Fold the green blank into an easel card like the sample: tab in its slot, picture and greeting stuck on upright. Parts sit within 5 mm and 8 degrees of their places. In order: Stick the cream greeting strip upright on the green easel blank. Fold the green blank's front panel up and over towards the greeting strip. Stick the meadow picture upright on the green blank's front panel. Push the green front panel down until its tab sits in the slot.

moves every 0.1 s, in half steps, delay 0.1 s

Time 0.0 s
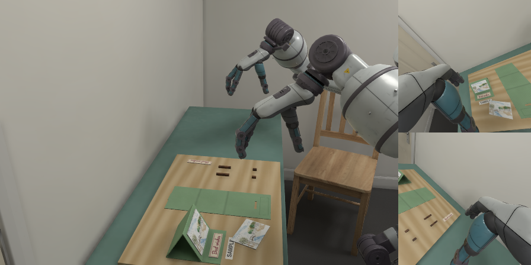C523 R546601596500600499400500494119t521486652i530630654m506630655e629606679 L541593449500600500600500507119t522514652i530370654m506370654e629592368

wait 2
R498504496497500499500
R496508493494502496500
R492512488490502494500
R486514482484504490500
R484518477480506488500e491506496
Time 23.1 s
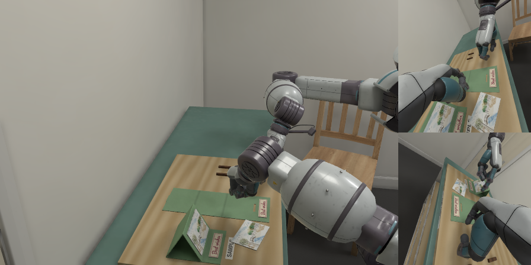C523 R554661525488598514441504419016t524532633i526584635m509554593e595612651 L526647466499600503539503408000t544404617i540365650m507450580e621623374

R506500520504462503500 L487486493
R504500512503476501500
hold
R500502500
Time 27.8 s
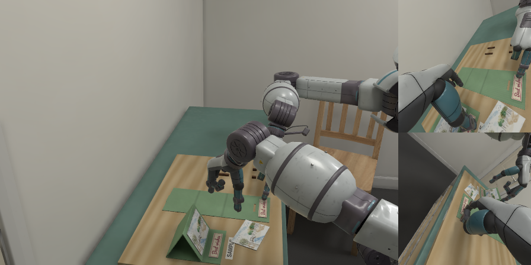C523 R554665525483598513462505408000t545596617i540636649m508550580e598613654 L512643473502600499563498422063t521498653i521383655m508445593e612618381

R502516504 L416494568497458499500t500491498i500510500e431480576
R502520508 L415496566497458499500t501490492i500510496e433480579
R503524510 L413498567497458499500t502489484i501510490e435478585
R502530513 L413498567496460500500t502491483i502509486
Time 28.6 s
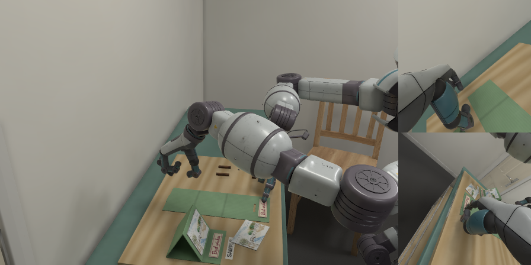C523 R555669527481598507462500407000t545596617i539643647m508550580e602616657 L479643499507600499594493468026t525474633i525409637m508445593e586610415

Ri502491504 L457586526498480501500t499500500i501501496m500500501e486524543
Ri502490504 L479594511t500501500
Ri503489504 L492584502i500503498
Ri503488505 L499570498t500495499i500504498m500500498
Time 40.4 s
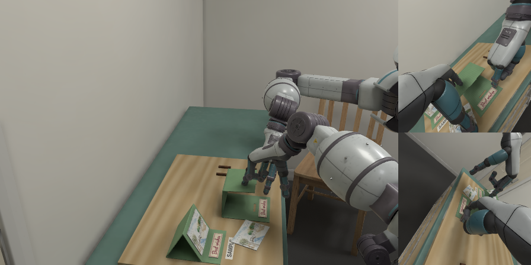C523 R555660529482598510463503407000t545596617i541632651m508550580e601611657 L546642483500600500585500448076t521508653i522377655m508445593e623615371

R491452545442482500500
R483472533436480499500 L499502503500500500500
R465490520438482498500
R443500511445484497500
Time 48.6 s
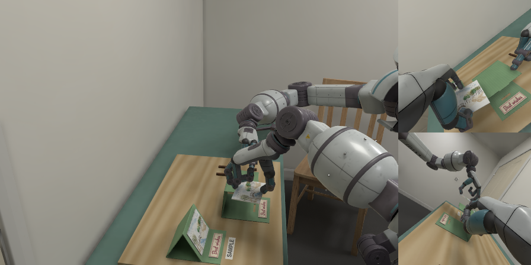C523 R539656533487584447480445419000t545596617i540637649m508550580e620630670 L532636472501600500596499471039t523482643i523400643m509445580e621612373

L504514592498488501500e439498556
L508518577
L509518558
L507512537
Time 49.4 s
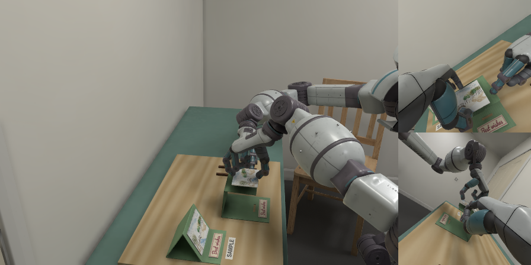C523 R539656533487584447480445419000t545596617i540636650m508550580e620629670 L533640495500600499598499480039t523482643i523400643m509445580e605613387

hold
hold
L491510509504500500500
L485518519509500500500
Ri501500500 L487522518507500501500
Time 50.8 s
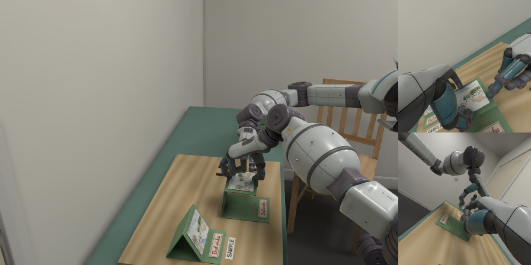C523 R539656533487584447480445419000t545596617i540636650m508550580e620629670 L531646499500600504598501480040t523482643i523400643m509444579e605617389

L500496500t500501502i500499502
L500494500t499502503
L500492500i499498503
Ri500500499 L500490500t500502504i499498505m500501506
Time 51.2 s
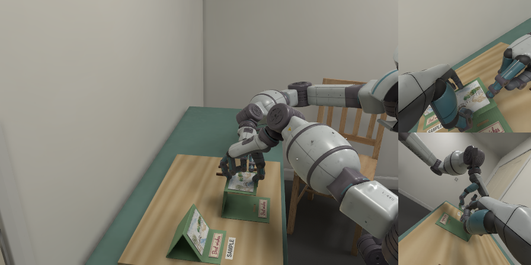C523 R539656533487584447480445419000t545596617i540636650m508550580e620629670 L531645499500600504598501480041t522483645i523399645m509444579e605617389

L500482500t500501503i499500504m500500507e496482502
L496476502499500498500t500499499i500503499m500500507
Ri500499501 L484480504496500488500t500498497i500504497m500500507
L470492507494502479500t500499497m500501506
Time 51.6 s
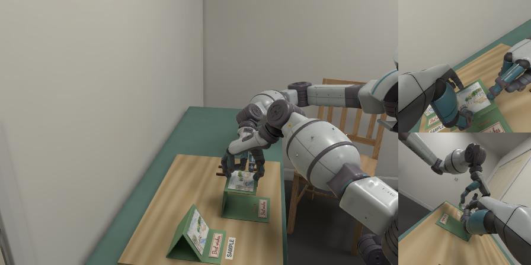C523 R539656533487584447480445419000t545596617i540637649m508550580e620630670 L531642499500600504598501480043t522484648i522398649m509444586e604614389

L452502511490502467500m499501505
L444510513486500460500
L448510513488500463500m500500501
L463508510490500471500
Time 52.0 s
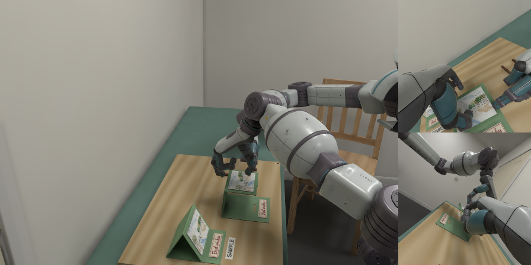C523 R539656533487584447480445419000t545596617i540636650m508550580e620630670 L524641501521598498596479480040t522483645i522401646m508446592e595611400

L480504506495500485500
hold
hold
hold
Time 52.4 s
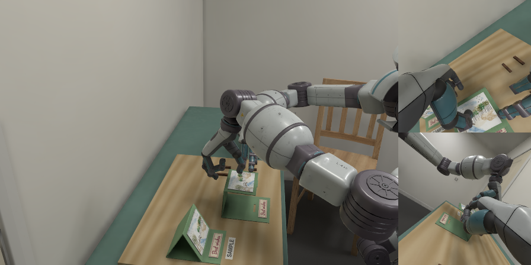C523 R539656533487584447480445419000t545596617i540636650m508550580e620630670 L519642502534594494592465482040t522483645i522401646m509445593e590609409

hold
hold
hold
L495514498494500480500
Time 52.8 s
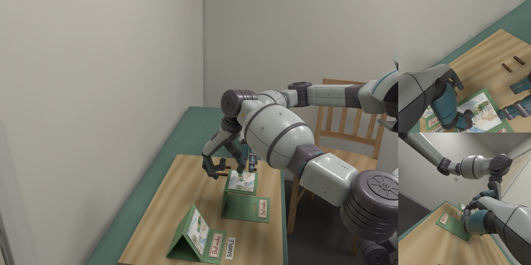C523 R539656533487584447480445419000t545596617i540636650m508550580e620630670 L519642502534594494592466482040t522483645i522401646m509445593e590609409

L491528500492502462500e472496555
L488538504489502447500e460494581
L490540503488502446500e460486585
Ri500499500 L496534500490500454500e467476573
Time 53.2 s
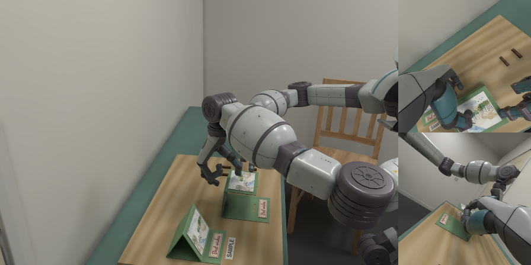C523 R539656533487584447480445419000t545596617i540636650m508550580e620629670 L519647502557581489580442483040t522483645i522401646m509445593e585609417

L499526498493500468500e482472548
L505516497495500482500e493476522
L510516497e499486503
L511516499
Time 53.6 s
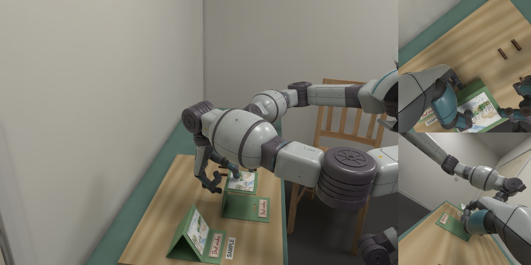C523 R539656533487584447480445419000t545596617i540636650m508550580e620629670 L520651501573567485566426486040t522483645i522401646m509445593e581604428

R500498500503500501500 L510514497
R505486502511500499500 L506510499500500500500
R515470503520500494500i500501500
R537466497528500493500i500501500
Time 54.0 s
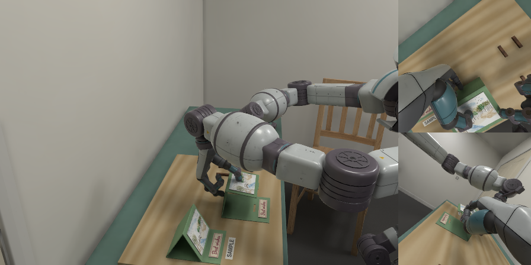C523 R540655534487586451480449416000t545596617i540635650m508550580e620628670 L521654501573567485566426486040t522484645i522401646m509445593e581604426

R556480487534500492500e478430496 Lt500499500
R560512476534500492500
R548542471529500494500
R526574471518500495500
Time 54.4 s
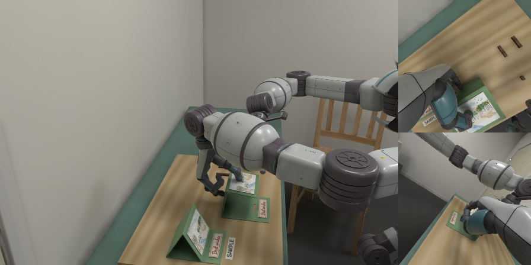C523 R550654531492595470478469408000t545596617i540636650m508550580e616616670 L521653501573567485566426486040t522483645i522401646m509445593e581605427

R503584476 L500502500499500503500
R495580482 L506504499504500516500
R495560487e493524490 L512506496507500530500
R498540492e494508492 L517508494509500545500t500499499
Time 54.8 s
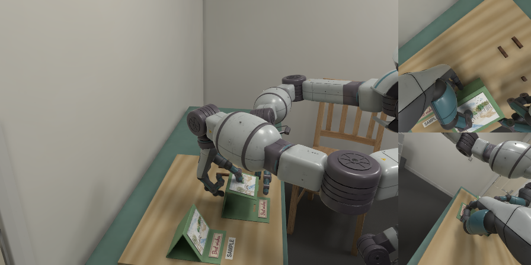C523 R552669527494597475477475406000t545596617i540636650m508550580e611620665 L522654501568572486570430485040t522483645i522401646m509445593e582604425

R500526496e499508498 L520508494509500549500
R499522498e499510498 L518510495510500546500e542524420
R498520501e499508498 L513508498511500539500e539524435
R498514501 L510508497510500537500
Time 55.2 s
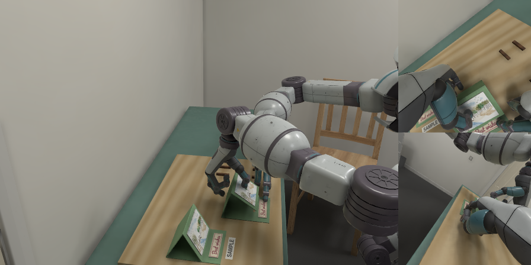C523 R552675526493597475477474406000t545596617i540637649m508550580e611622664 L524656500542590490588457482039t522483644i522401646m509445593e590606408

L508504498509500540500
Ri499497501 L508504498507500537500
R499508498i499496501 L504502498508500529500t500501501
hold
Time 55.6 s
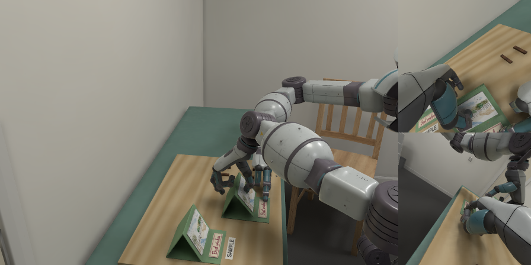C523 R552675526493596474477473406000t545596617i540638649m508550580e611623665 L525657500518598495596482480039t522483644i522401646m509445593e597609398

Ri500496502 L497504499503500505500
Ri500496502
Ri500495502
Ri499495502
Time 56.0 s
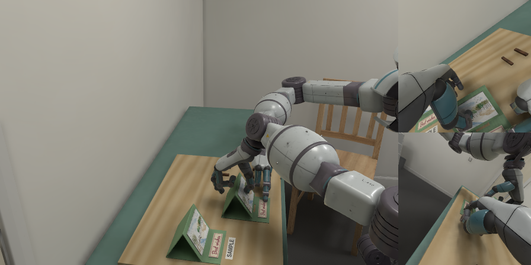C523 R551675526493596473477472407000t545596617i541638649m508550580e611623665 L524657500513599497597487480040t522484645i522401646m509445593e599611395

Ri499495502 Lt500499500
Ri499495502
Ri499494502
L502504499500500504500
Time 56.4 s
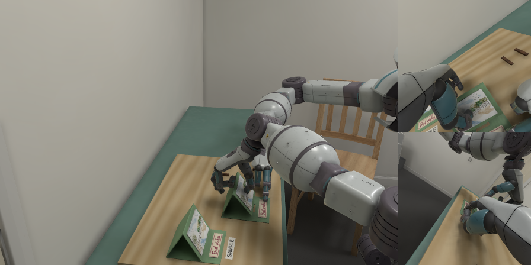C523 R551675526493596473477472407000t545596617i540637649m508550580e611623665 L524657500513599497597487480040t522483645i522401646m509445593e599611395

L508506498502500508500
L512510496502500513500
L512510496502500513500t500500499
Ri499494503 L510510497502500513500
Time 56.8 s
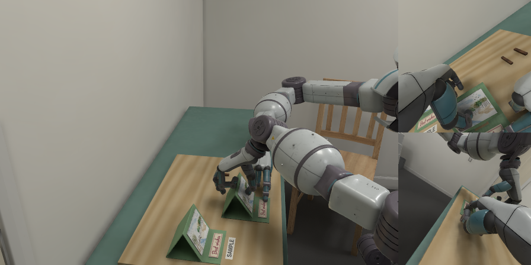C523 R551675526493596473477472407000t545596617i540637649m508550580e611623665 L526658500507600498598493479040t522483645i522401646m509445593e601612393

L506508499504500512500
L504508498503500510500
Lm500500501
hold
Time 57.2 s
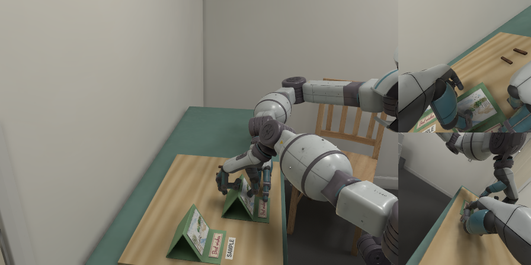C523 R552675526493596473477472407000t545596617i540637650m508550580e612623665 L527659500500600500598500479040t522483644i522401646m509445592e603614390

Ri499495502
Lt500499501m499501501
hold
Ri499495501 L496506500m500501500
L494510501e498496501
Ri499494502 L494512501
L493512499
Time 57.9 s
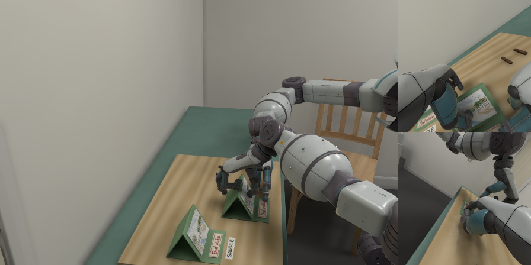C523 R552675526493596473477472407000t545596617i540637649m508550580e611623665 L527659500500600500598500479040t522484645i522401646m508446593e603614390

Ri499493502 L493512499
hold
Ri500493502 Lt501498499m500499500
hold
Ri500492503 Lt501497499
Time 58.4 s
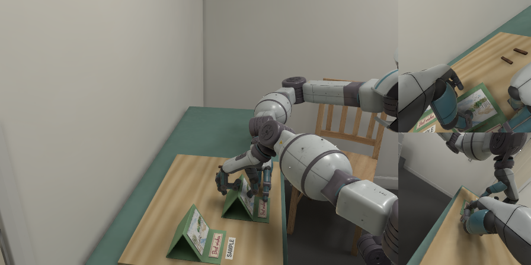C523 R552675526493596473477473407000t545596617i540636649m508550580e611623665 L527660500500600500598500479040t522484645i522401646m508446593e603613390

L496506500
L502498499t500497500
R498498501i500493503 L504482498t499501505i499497505
R499476503 L502464499t499503509i500497508
R498454510 L498444496t498504508i500498506
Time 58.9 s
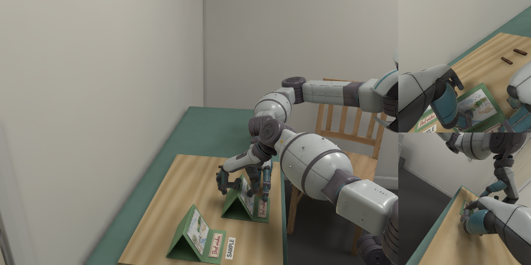C523 R551674526493596474477473407000t545596617i540635650m508550580e611623665 L527658500500600500598500479042t522484648i521398650m508445593e603613390

R498438523i500497501 L499434494t498503503i500497503e502466495
R495432543i500504498 L498424487t501503500e504460494
R492428567i500506498 L497416481t503503499e505456493
R488426578 L494420480t501502500e504462495
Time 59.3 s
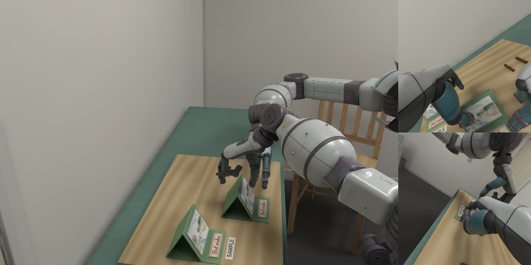C523 R551662532493597475477474406000t545596617i540632651m508550580e613618667 L527644498500600500598500479048t521489653i521394655m508445593e604607389

R489430580 L495434482e504470495
R492440567 L496460488500500500500t499500500e504478495
R493452553 L497482495e502488499
R495470534 L500496500e500498500
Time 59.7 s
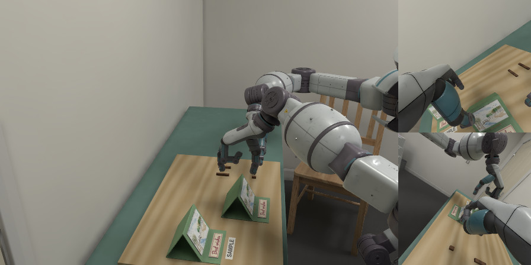C523 R549649547493597475477474406000t545596617i540636650m508550580e623613674 L526633495499600500598501479050t521490653i521394655m508445593e605601388

L500500500
hold
hold
hold
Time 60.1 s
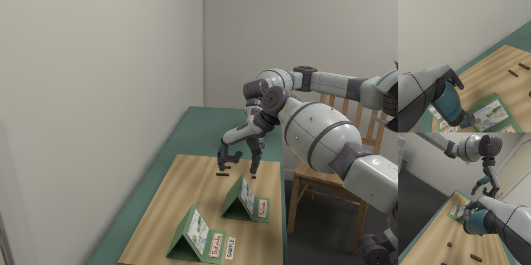C523 R548646550493597475477474406000t545596617i540636650m508550580e625612676 L526632495499600500598501479050t521490653i521394655m508445593e605600388

hold
hold
hold
hold
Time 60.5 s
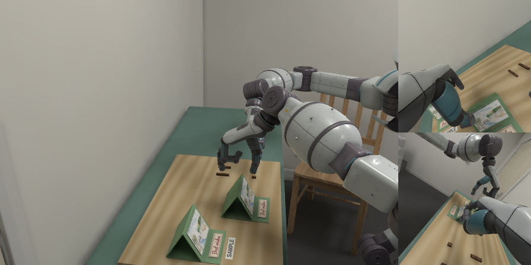C523 R549646550493597475477474406000t545596617i540636650m508550580e625611676 L526632495499600500598501479050t521490653i521394655m508445593e605600388

hold
hold
hold
hold
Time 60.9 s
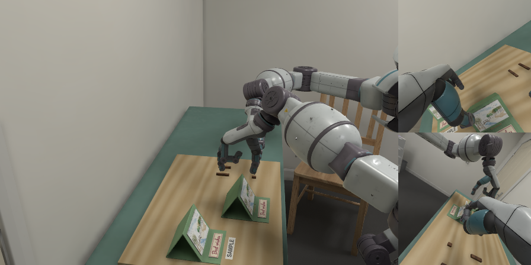C523 R548646550493597475477474406000t545596617i540636650m508550580e625611676 L526632495499600500598501479050t521490653i521394655m508445593e605600388

done
